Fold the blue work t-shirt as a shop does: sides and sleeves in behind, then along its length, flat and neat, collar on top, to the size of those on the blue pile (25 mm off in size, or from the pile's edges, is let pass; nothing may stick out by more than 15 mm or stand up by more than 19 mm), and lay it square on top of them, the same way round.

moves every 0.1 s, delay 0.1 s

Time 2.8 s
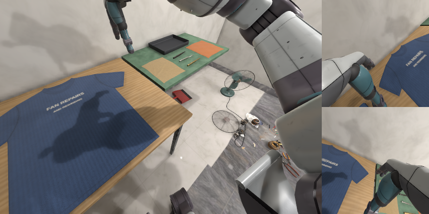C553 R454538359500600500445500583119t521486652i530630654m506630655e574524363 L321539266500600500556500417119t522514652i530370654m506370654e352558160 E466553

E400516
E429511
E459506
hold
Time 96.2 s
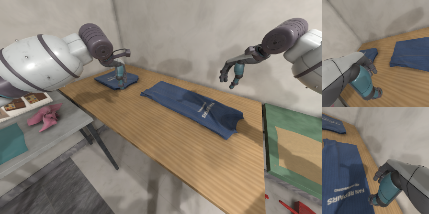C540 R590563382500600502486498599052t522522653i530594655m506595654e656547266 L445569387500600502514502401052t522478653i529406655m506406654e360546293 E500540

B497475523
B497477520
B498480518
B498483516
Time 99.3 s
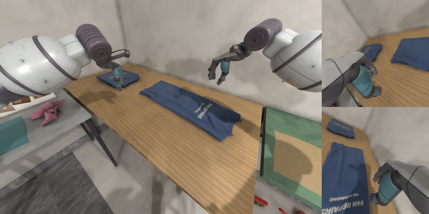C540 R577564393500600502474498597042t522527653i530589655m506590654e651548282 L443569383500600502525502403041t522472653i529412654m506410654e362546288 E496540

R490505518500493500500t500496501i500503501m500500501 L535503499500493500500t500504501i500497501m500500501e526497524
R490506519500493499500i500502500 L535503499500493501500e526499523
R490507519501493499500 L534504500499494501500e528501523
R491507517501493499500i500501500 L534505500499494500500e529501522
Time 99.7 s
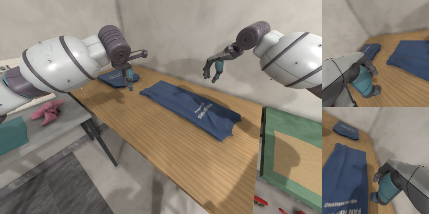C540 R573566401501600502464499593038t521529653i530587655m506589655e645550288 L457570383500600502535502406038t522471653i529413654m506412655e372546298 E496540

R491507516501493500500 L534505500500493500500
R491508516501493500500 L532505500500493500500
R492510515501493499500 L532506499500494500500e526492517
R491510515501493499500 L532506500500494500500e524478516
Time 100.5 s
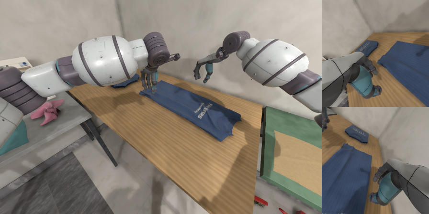C540 R566574414502600503445498584041t521528653i530589655m506589655e635553299 L485575383499600502553502415040t522472653i529412655m506411655e396536314 E496540

R493512511501493499500 L528508500500494500500e530473511
R493512510501494499500 L528508500500493500500e530480510
R494513510501494500500 L527509500500493500500e531482509
R495515509501494500500 L526512500500494500500e530488508
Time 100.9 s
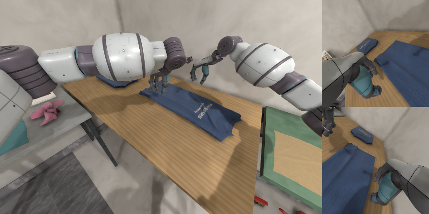C540 R562579419503600505437498577041t521528653i530589655m506589655e630555303 L498579383499600501561502421040t522472653i529412655m506411655e408525318 E496540

R494517509501495500500 L526514500500494500500e532492508
R494520508500495499500 L525519500500494500500e531494507
R495522507500495499500 L524522501500494500500e528501506
R495520507501496500500 L521523501500495500500e525511506
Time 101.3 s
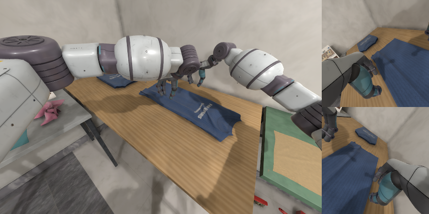C540 R560586423503600505430498572041t521528653i530589655m506589655e626558306 L509586383498600501569502427040t522472653i529412655m506411655e422521322 E496540

R496519506501496500500 L518522501500495500500e522513505
R496516504500496500500 L515519500500496500500
R497512503500497500500 L513516500501497500500
R498510502 L509512500501498500500
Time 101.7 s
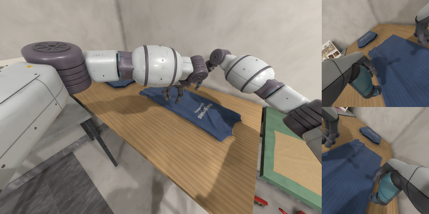C540 R558595426503600506426498567041t521528653i530589655m506589655e623562307 L517595384498600501574502433040t522472653i529412655m506411655e433525324 E496540

R499508501500499500500 L506508500500498499500
L503505500
L501502500500500500500
hold
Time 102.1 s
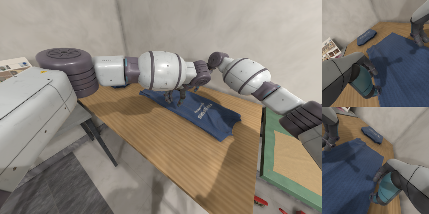C540 R557598427503600506424498565041t521528653i530589655m506589655e622563307 L520599384499600501576501435040t522472653i529412655m506411655e436529325 E496540

hold
R500502500 L500501500
R500504500 L500504500
R500506500 L500507500
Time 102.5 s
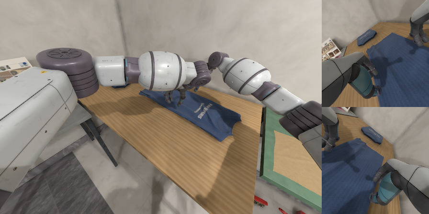C540 R557598427503600506424498565041t521528653i530589655m506589655e622563307 L520599384499600501576502435040t522472653i529412655m506411655e436529325 E496540

R500508501 L500508500
R500509500 L500508500
R500509500 L500509500
R500509500 L500509500e500503500
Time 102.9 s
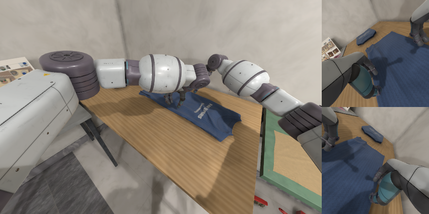C540 R557601427503600506424498565041t521528653i530589655m506589655e622565307 L520602384499600501576502435040t522472653i529412655m506411655e436531325 E496540

R500509500 L500509500e501500500
R500508500 L500508500e501502500
R500508500 L500508500
R499509500 L500509500
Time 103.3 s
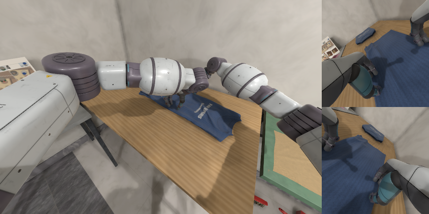C540 R557605427503600506424498566041t521528653i530589655m506589655e621566307 L520606384499600501576502435040t522472653i529412655m506411655e437532325 E496540

R499509500 L500509500
R500507500 L500507500
R500505500 L500505500
Li501499500
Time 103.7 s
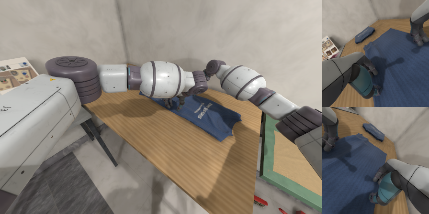C540 R557608427503600506424498566041t521527653i530589655m506589655e621568307 L520609384499600501576502435040t521472653i529412655m506411655e437534325 E496540

Lt500501500
hold
Rm500500499
Rt500502500i500498500m500497500 Lt500499500i500502500m500502500
Rt500506500i500495500m500495500 Lt500496500i500505500m500506500
hold
Ri500495500m500494500 Lt500495500i500505500m500506500
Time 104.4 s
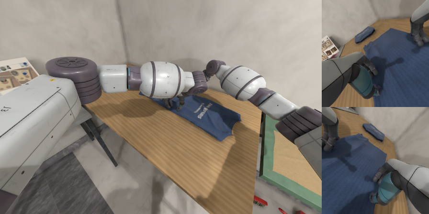C540 R557608427503600506425498566038t521528653i530587655m506587655e621568307 L520609384499600501576501435038t521472653i530413655m506413655e437534325 E496540

Rt501506500i500494500m500494500 Li500505500m500506500
Ri500494500m500494500 Lt500495500i500505500m500506500
Rt501506500i500494500m500494500 Lt500495500i500505500m500506500
Rt500506500i500494500m500494500 Lt500495500i500506500m500506500
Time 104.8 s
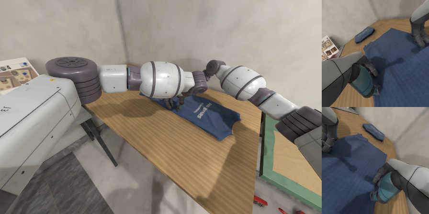C540 R557608427503600506424498566027t521533654i530581655m506580655e621568307 L521609384499600501576501435029t521469653i530419655m506420655e437534326 E496540

Rt500506500i500494500m500494500 Lt500494500i500506500m500506500
Rt500507499i500493499m500494499 Lt500494500i500506500m500506500
Rt500508499i500493499m500494499 Lt500494500i500506500m500506500
Rt500508499i500494499m500494499 Lt500493500i500506500m500506500
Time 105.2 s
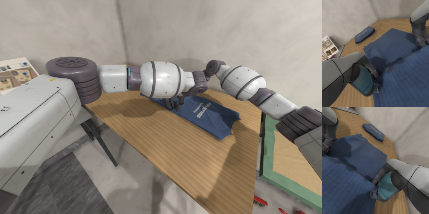C540 R557608427503600506424498566016t521538654i530575655m506574655e621568307 L521609384499600501576501435018t521465654i530425655m506427655e437534326 E496540

Ri500495500m500495500 Lt500493499i500506499m500506499
Rt500500499i500495500m500495500 Lt500492499i500507499m500507499
Ri500495500m500495500 Lt500497499i500506499m500506499
Ri500494500m500494500 Li500505500m500506500
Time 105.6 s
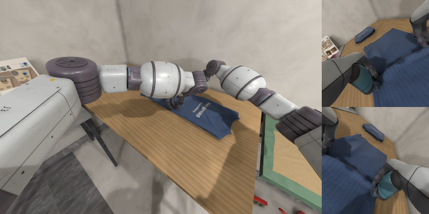C540 R557608427503600506424498566006t521542654i530569655m506568655e621568307 L521609384499600501576501435007t521460654i530431655m506434655e437534326 E496540

Ri500494500m500494500 Li500505500
R501505500500499499500i500493499 Li500506499
R501505500t501512498i500492497m500496498e502498500 Lt501490498m500503498
Rt502524493i499486493m501493495 Lt502479494i499511495m501507496
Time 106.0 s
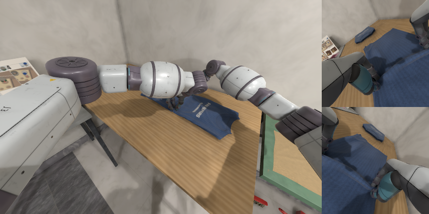C540 R557608427503600507424498565004t521539653i530564655m506563655e621568307 L520609384499600501576502435004t521461654i530436655m506438655e437534325 E496540

Rt504533489i499481491m501490494 Lt503469489i499517492m501510494
Lt504467488i499519491m501511494
hold
Rt505530488i503479491m501489494
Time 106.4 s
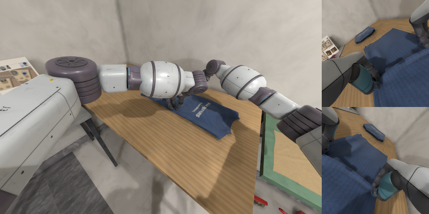C540 R557608427503600507424498565000t520543653i526564654m505563655e622567307 L520609384499600501576502435000t521459653i532438654m505438655e437534325 E496540

Ri503479491 Lt506468488
Rt505531488 Li503519492
Rm502489495
hold
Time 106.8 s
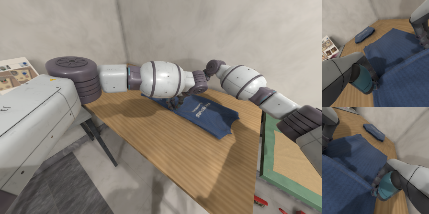C540 R557608427503600507424498565000t521543653i530563655m505563655e622567307 L521609384499600501576502435000t519458653i526437654m504439655e437534325 E496540

Rm502488494
Lt504467488
hold
hold
Li495519491
hold
Lt503467487
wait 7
R501502500 L500502501
R501499500 L500499501
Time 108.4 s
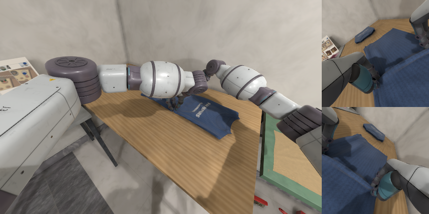C540 R557608427503600507424498565000t522542653i532562655m506562655e622567307 L521609384499600501576502435000t521458654i532438655m504439655e437534325 E496540

R501495500 L500495501
R501490500 L500490500500499500500
R501485500 L501486499e502491500
R501484499 L501484499e502489500
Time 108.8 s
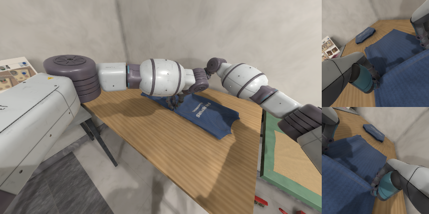C540 R557605427503600506424499565000t522543653i532562655m506562655e622566306 L520606383499600501576501435000t522457654i532438655m504439654e437533325 E496540

R502484498 L502484498e502490500
R503486498 L502486498e502491500
R503485498 L503485498
R504485498 L504485497
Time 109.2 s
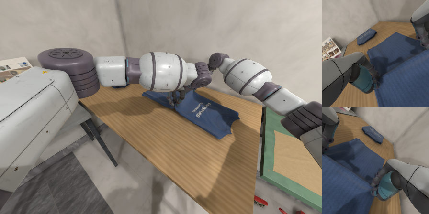C540 R558598426503600506424498565000t522543653i532562655m506562655e623563307 L521599383499600501576502435000t522457654i532438655m504439654e437529325 E496540

R504485497500500501500 L505486495500500501500
R505486495 L505486495
R506487495 L506486495e506483499
R506486495 L506486495e508475498
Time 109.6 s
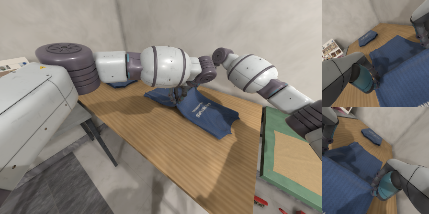C540 R560592424503600507424498565000t522543653i532562655m506562655e625561306 L523593381498600501576502435000t522457654i532438655m504439654e438526325 E496540

R506487494 L506487494501500501500e508479498
R507488494501500501500 L506488494
R505492496 L505492496
R504494498 L503494498
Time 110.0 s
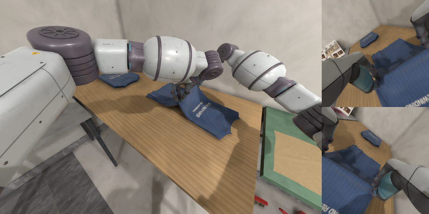C540 R563586422502600508424496565000t522543653i532562655m506562655e628559304 L526587379498600502576503435000t522457654i532438655m504439654e441517324 E496540

L501498499
hold
hold
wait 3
R501498499 L501498499
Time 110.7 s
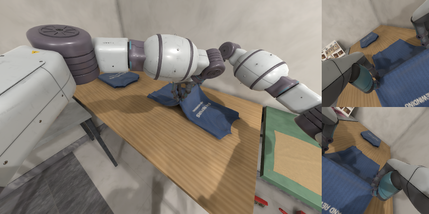C540 R564585421502600507424496565000t522543653i532562655m506562655e629559303 L527586378497600502576503435000t522457654i532438655m504439654e441517324 E496540

R503495498 L503495498
R505492496 L505492496e506490499
R505491495e507494494 L506491495501500501500e507483497
R506489494501500501500 L506489494e508479496
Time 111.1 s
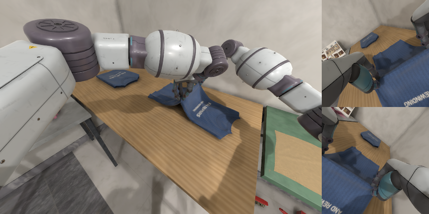C540 R565582420502600508424496565000t522543653i532562655m506562655e630557303 L528583377497600502576504435000t522457654i532438655m504439654e443514323 E496540

R508485494 L507486494501500501500e509480496
R509487491500500501500 L508485491e507487497
R510483491501500501500 L510483491500501501500e510480495
R511482491501500501500 L510482491501501501500e512471492
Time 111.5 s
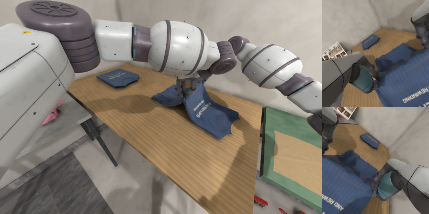C540 R568577417500600509424494565000t522543653i532562655m506562655e633556300 L531578374496600504576505435000t522457654i532438655m504439654e446507322 E496540

R511479490 L510480491e511476493
R510480489500500501500 L509480490501500501500
R510480491501501502500 L508480491501501502500
R509482491 L509482491
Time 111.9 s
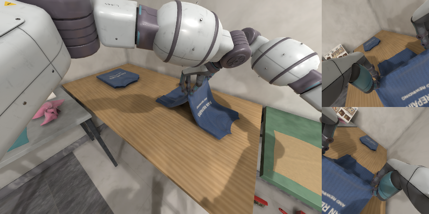C540 R573568413499599510424492565000t522543653i532562655m506562655e638553297 L535569370494600506575508435000t522457654i532438655m504439654e451498320 E496540

R509481490 L509481491e505495498
R510480490501501501500 L509480491501501501500e506495498
R509480490 L508481491501501502500
R509481490501501501500 L508481490
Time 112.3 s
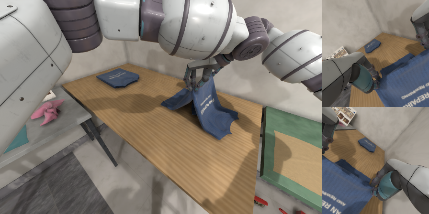C540 R577560409497599512425490566000t522543653i532562655m506562655e642551293 L539561366493599507574510434000t522457654i532438655m504439654e453495318 E496540

R510481490501501502500 L507481491501501501500
R509481490 L507481492501501501500
R509481490500500501500 L508481491501501501500
R509481490501501501500 L507480491501501502500
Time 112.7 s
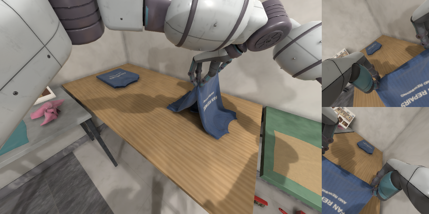C540 R581552404495599513426488566000t522543653i532562655m506562655e645548289 L542553362491599508573512433000t522457654i532438655m504439654e456491317 E496540

R509480489e509491490 L507480491501501502500
R509479489501501501500 L507480491501501501500e506486493
R508479489501502502500 L506481490501502501500e505486493
R508480488501502502500 L505480490501502501500e504486493
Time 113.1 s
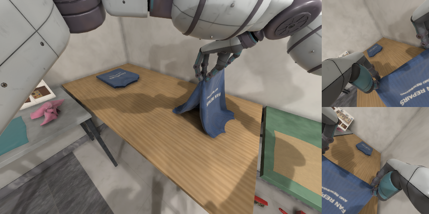C540 R585543400494599515428485567000t522543653i532562655m506562655e649545285 L545544359489599510572515432000t522457654i532438655m504439654e459485314 E496540

R508480488501502501500 L505481491501502501500
R508480488501502501500 L505480491501502501500
R507481488501502501500 L504481491501502501500
R507481488501502501500 L503480492501502501500
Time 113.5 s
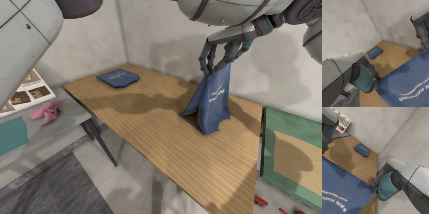C540 R588534394493598517430483569000t522543653i532562655m506562655e652542281 L547536355488599512569517430000t522457654i532438655m504439654e461480311 E496540

R506480488501502501500 L503480492501503502500e502485491
R506480489501502501500 L503480492502503502500e502483490
R505480489501502502500 L502480491502502501500e501485491
R504480489501503502500 L501481492501502501500e499486491
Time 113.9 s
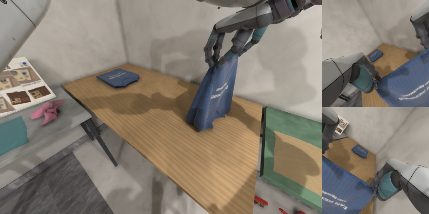C540 R591526389492598520433480571000t522543653i532562655m506562655e654540278 L549527351486598515566520428000t522457654i532438655m504440654e461474308 E496540

R503481489 L500481493501503501500e499486491
R503480489501502501500 L500480494501503501500e497487492
R503480489501503501500 L499480494501503501500e497487492
R503481489501503501500 L498481493501503501500e496488492
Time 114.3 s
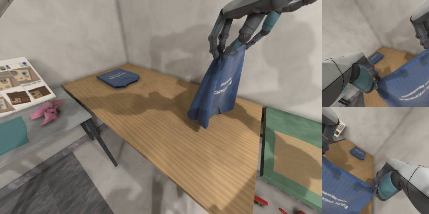C540 R592517385490597521436477573000t522543653i532562655m506562655e656537275 L549519348486597517563522425000t522457654i533438655m505440654e461468304 E496540

R502482489501503501500 L497482493501503501500e495489493
R501483490501503501500 L497483495501503501500
R500485491501503501500 L497485496501502501500
R500489493 L498489496501502500500
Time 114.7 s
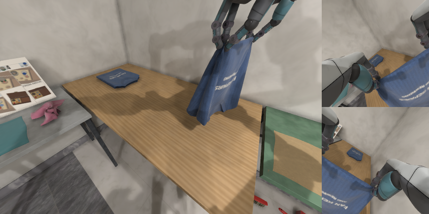C540 R593510380490597524440475576000t522543653i532562655m506562655e657535273 L548511346485597519559524423000t522456654i533438655m505441654e459464301 E496540

R500490494501502500500 L498490497501502500500
R500492496 L498492498m502508496
R500494497 L499494498500501501500
R500497498
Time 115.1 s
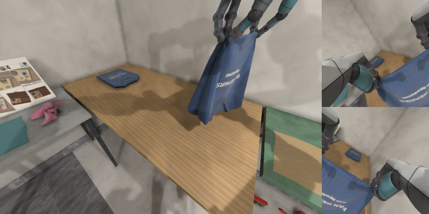C540 R593506378491596525442474577000t522543653i532562655m506562655e658534272 L547507344485597521557525422000t522456654i533437655m505441654e457462300 E496540

hold
hold
hold
hold
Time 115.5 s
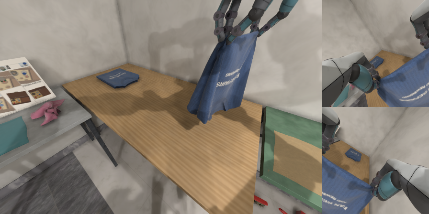C540 R593506377491596525442474577000t522543653i532562655m506562655e658534272 L547507344485597521557526422000t522456654i533437655m506441654e457461299 E496540

hold
hold
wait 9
B503502501
B509505503
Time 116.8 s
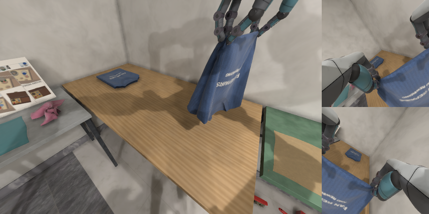C540 R593506377491596525442474577000t522543653i532562655m506562655e658534272 L547507344485597521557526422000t522456654i533437655m506441654e457461299 E496540

B517510506
L497501503500500499500 B524514509
B531518512
B538522514
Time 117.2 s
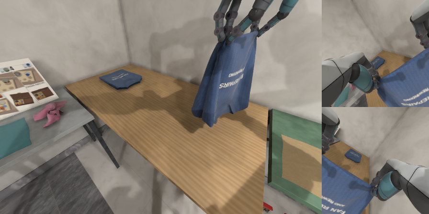C540 R593506377490596525442474577000t522543653i532562655m506562655e657534273 L547507344485597521557526422000t522456654i533437655m506441654e457461300 E496540

B544525516
B548528517
B552531519
B556533520
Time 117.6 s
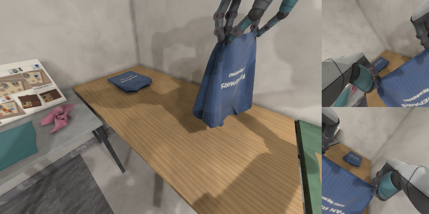C540 R593506377490596525442474577000t522543653i532562655m506562655e658534272 L547507344485597521557526422000t522456654i533437655m506441654e456461300 E496540

R498499501500501500500 B558534521
R499500501 B560535522
R500500500500500500500 B560536523
B560536522
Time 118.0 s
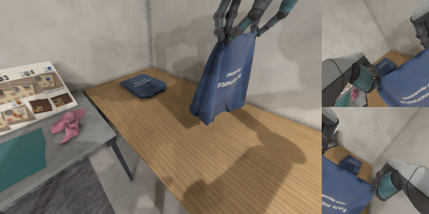C540 R593506377490596525442474578000t522543653i532562655m506562655e658534272 L547507344485597521557526422000t522456654i533437655m506441654e457461299 E496540

B559535521
B556533521
B553531520
B549529518
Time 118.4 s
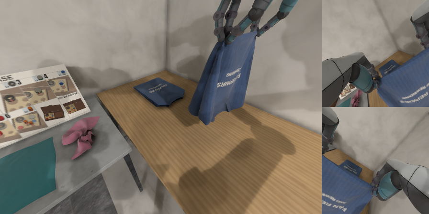C540 R593506377491596525442474577000t522543653i532562655m506562655e658534272 L547507344485597521557525422000t522456654i533438655m506441654e457461299 E496540

B544526516
B539522514
B533519512
B526515509
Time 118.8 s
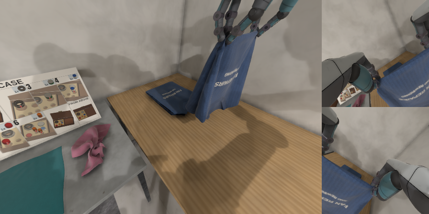C540 R593506377491596525442475577000t522543653i532562655m506562655e658533272 L547507344485597521557525422000t522456654i533438655m506441654e457461299 E496540

B519511507
B511506504
hold
hold
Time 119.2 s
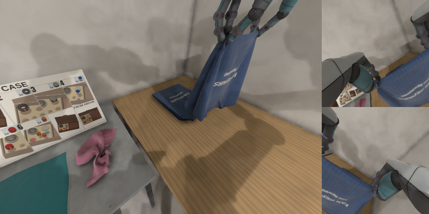C540 R593506377491596525442475578000t522543653i532562655m506562655e658533271 L547507344485597520557525422000t522456654i533438655m506441654e457461299 E496540

hold
hold
hold
hold
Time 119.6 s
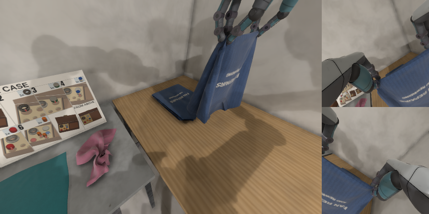C540 R593505377490596525442474577000t522543653i532562655m506562655e658534272 L547507344485597521557526422000t522456654i533438655m506441654e457461300 E496540

hold
hold
hold
hold
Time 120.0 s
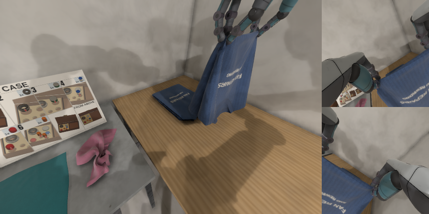C540 R593506377490596525442474577000t522543653i532562655m506562655e658534272 L547507344485597521557526422000t522456654i533438655m506441654e457461299 E496540

hold
hold
hold
E499500
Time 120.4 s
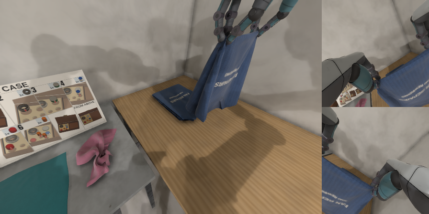C540 R593506377490596525442474577000t522543653i532562655m506562655e658534272 L547507344485597521557526422000t522456654i533438655m506441654e457461299 E496540

E494505
E486513
E481518
hold
